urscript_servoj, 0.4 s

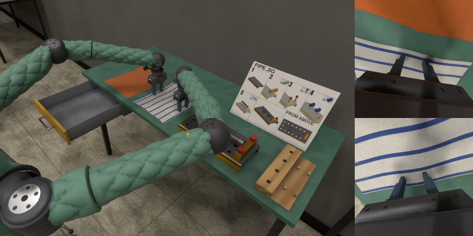R joints 101 40 -105 84 99 -83 -32, 905 -264 874, 0 0 -100, 96 -28 0, 45. L joints 105 8 -115 61 114 -77 122, 966 -58 874, 0 0 -100, 96 -27 0, 46. Torso joints 514. Base. Camera -26 -710 1665, 68 35 -64, 48 -87 4
servoj([1.7708, 0.7063, -1.8259, 1.4682, 1.7209, -1.4570, -0.5537]) # right
rq_move(151) # right
servoj([1.8288, 0.1374, -2.0131, 1.0725, 1.9893, -1.3467, 2.1250]) # left
rq_move(149) # left
set_torso([0.514])
set_base([0.000, 0.000, 0.0000])

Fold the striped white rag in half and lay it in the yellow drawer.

servoj([1.7617, 0.7111, -1.8251, 1.4646, 1.7201, -1.4535, -0.5563]) # right
servoj([1.8205, 0.1349, -2.0117, 1.0739, 1.9823, -1.3351, 2.1306]) # left
set_base([0.000, 0.000, 0.0009])
